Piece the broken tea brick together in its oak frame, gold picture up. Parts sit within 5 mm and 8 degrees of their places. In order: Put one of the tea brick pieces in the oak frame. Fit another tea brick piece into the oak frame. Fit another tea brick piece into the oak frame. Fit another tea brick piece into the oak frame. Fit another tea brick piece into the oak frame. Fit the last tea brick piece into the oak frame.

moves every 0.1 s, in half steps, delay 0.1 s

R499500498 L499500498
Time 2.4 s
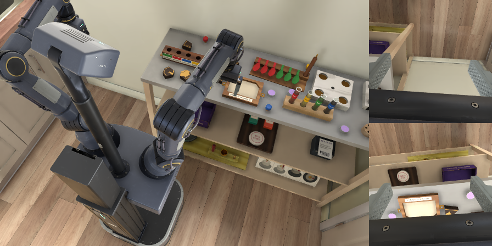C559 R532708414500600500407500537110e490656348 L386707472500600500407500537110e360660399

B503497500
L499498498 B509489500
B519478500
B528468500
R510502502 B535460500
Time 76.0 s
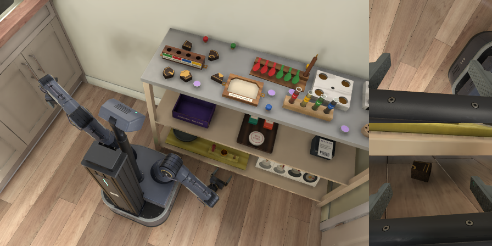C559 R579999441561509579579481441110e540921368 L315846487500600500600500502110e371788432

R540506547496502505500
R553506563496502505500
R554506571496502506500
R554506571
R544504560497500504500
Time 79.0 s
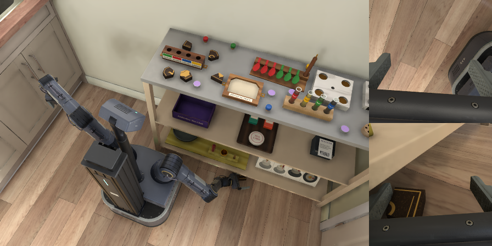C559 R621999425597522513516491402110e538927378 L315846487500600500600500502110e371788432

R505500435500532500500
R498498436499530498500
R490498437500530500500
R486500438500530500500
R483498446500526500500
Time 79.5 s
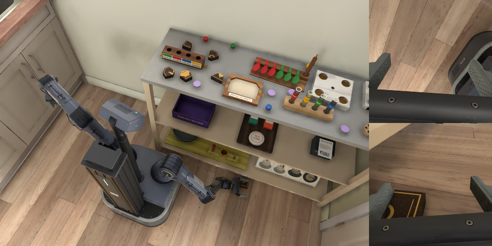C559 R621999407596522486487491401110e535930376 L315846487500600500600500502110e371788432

R483498450500524500500
R483498459500520500500
R485500472499516498500
R491500482
R497500495500504500500
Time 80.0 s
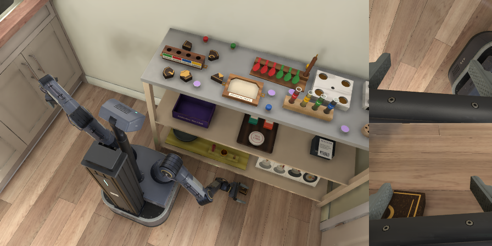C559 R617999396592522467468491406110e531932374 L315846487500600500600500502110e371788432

hold
R501498502500500500500
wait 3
R501498502
hold
hold
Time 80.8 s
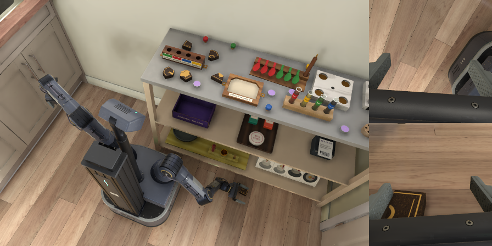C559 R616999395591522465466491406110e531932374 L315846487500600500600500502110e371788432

R500498500
hold
R504494500497496499500
R507486501494490496500
R513474504487480496500
R517462507477468494500
R519450511465454489500
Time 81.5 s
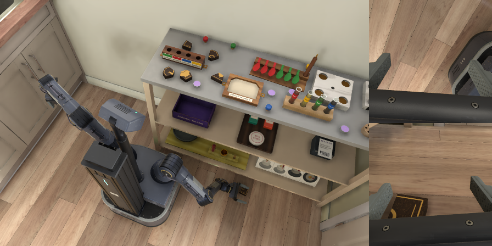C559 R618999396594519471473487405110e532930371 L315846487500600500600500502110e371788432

R514442513455442487500
R504444516446436487500
R494450514439432486500
R486460512437432487500
R480472508439434486500
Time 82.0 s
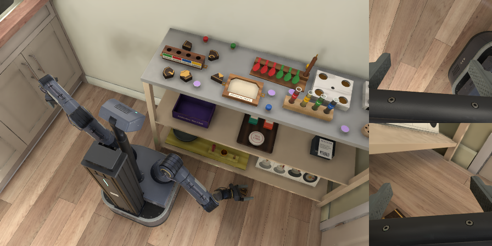C559 R620987399598506517518447417110e539914359 L315846487500600500600500502110e371788432

R477480507442434487461
R478486505443436489500
R479490504443436489500
R482494505443438489500
R485498506445440490500
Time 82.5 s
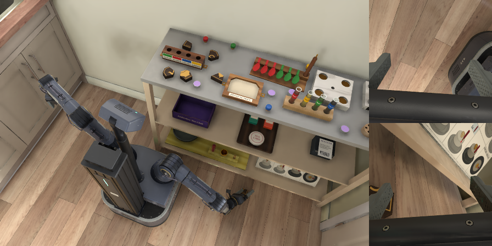C559 R614982401575520563544413476110e548896357 L315846487500600500600500502110e371788432

R489502505445440490500
R490506507445440490500
R493508508446440492500
R495512507446440492500
R498514505446440492500
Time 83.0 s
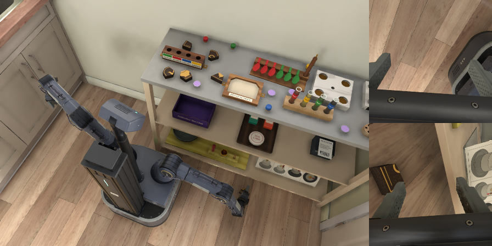C559 R611983402537552577530415543071e557882368 L315846487500600500600500502110e371788432

R498518505444438491500
R500522504441438490500
R501526502440436488500
R500528500439432486500
R500530500441430485500
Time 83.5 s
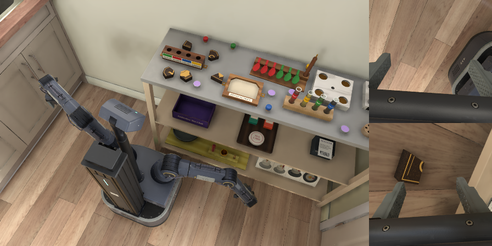C559 R611989403505585552487449585071e564876388 L315846487500600500600500502110e371788432

R502528499445432485500
R502526499452438486500
R500520500461448489500
R500514500471460492500
R501510502482472496500
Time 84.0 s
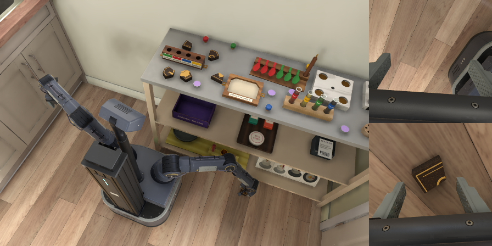C559 R611996402498600509434492575071e564877410 L315846487500600500600500502110e371788432

R500504500492484497500
hold
hold
hold
R499510498
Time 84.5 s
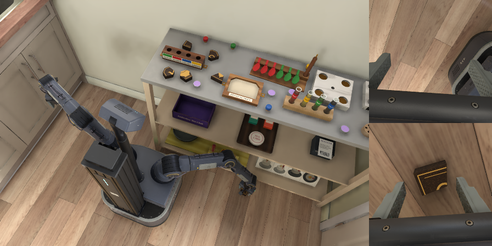C559 R611997403500600500424500565071e564878415 L315846487500600500600500502110e371788432

R498522496
R495536496
R497542499499500498500
R498536501
R500522500
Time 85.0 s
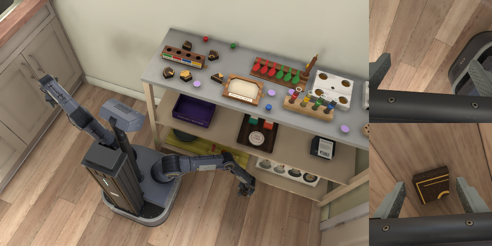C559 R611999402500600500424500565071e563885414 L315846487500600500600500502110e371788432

R501510497
hold
hold
R501498502500500500479
hold
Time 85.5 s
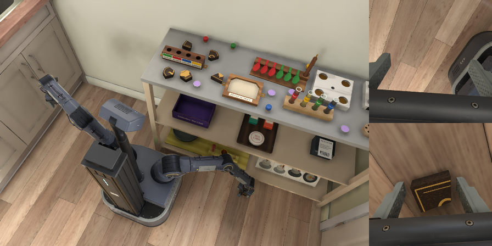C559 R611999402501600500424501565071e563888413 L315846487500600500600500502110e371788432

hold
hold
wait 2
R500496500500500500494
R500488500e500492509
R500478500
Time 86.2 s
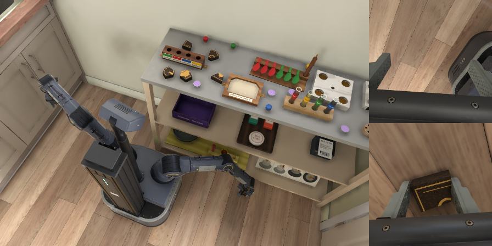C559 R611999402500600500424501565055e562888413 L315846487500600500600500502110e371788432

R500474500
R499476498
R500484500
hold
hold
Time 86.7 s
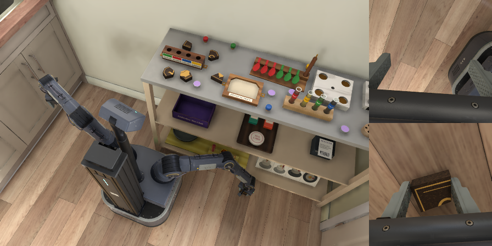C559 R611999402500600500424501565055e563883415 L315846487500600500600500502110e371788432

hold
R499484498
R495466496
R491436491500498500500
R483414489
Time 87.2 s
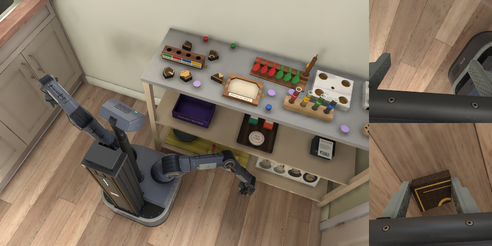C559 R610998402501600500424501565055e564879415 L315846487500600500600500502110e371788432

R478394489500498500500
R475390490500496500500
R473390491
R471390492501496502500e473396505
R470388493501496502500
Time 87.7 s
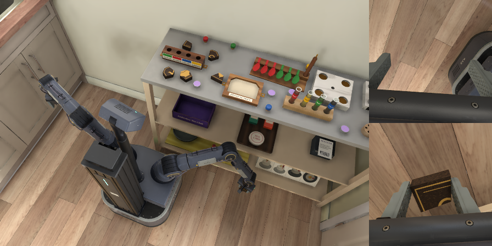C559 R604971399501600500422501563055e562852415 L315846487500600500600500502110e371788432

R469390496498496501500
R467390497498496501500
R464388496500496500500
R464392496501496502500
R465392498501496502500
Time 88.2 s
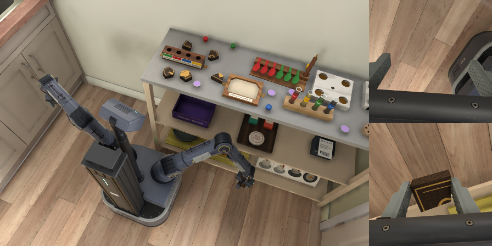C559 R595942398501600500420501560055e551825416 L315846487500600500600500502110e371788432

R466392499500496500500
R464392500500496500500
R462390501498496501500e421430482
R462394501499496503500e422438475
R464400500501496502500
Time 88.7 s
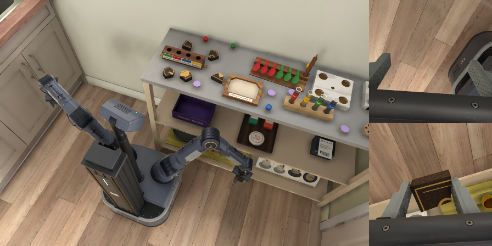C559 R586914398501600499418501557055e532804412 L315846487500600500600500502110e371788432

R469406500500496500500
R476432501
R485454501
R493480499
hold
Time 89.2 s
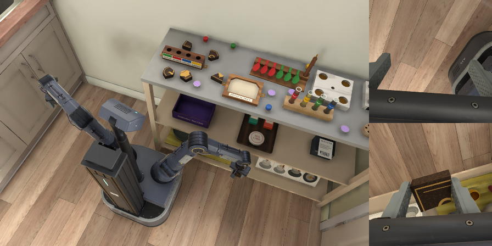C559 R579896399501600499417501555055e515793401 L315846487500600500600500502110e371788432

R500498500500498500500
hold
hold
hold
R500496500 L500496500
R498490501e501490502 L500490500e500490500
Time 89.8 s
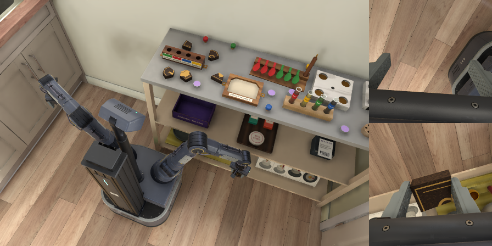C559 R579896398500600499416501555055e515793400 L315846487500600500600500502110e371788432

R500482500e501482502 L499484498e500482500
R500476500e501476502 L497478499e500474500
R500470500e501470502 L500470500e500470500
R500464500e501464502 L500464500e500462500
R500458500e500460500 L500458500e500460500
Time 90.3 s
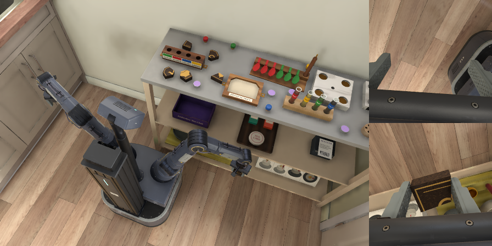C559 R579890399500600499416501555055e514788400 L315840487500600500600500502110e371783432

R499452498e498456496 L499452498e500458500
R500446500e495454494 L500446500e500456500
R500448500e497456495 L498450501e498456501
R500452500e499456498 L498454501e498456501
R499454498e499456498 L499456498e500456500
